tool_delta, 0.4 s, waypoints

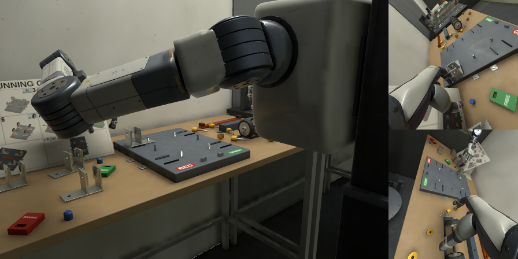R 267 172 1097, 0 100 1, -98 0 -18, 96, tips 15 -12 123, 24 105 124, 6 106 125, -10 40 66, -21 39 60. L -299 227 923, 0 100 0, -71 1 -70, 56, tips 15 -11 124, 23 -82 125, 6 -83 126, -10 -41 66, -22 -39 60. Base. Camera 1164, -1 25 97, 100 2 0

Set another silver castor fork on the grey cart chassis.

R500500500t500500500i500500500m500500500r500500501l500500500 L495600530499500489501t500500500i500500500m501499500r500500500l501500500 B500500500
